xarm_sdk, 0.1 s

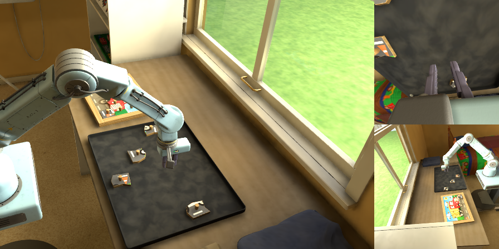R 600 -116 849, -1 0 -100, 100 -5 -1, 25. Base. Camera 254 -912 1689, 37 70 -61, 91 -41 7
arm.set_servo_cartesian([600.4, -116.2, 848.6, -179.6, -0.1, 86.9])
arm.set_gripper_position(294)
base.move(0.0, 0.0, 0.0)

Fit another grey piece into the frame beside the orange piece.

arm.set_servo_cartesian([612.8, -166.9, 848.6, -180.1, -0.1, 87.9])
base.move(-0.1, 0.0, 0.0)
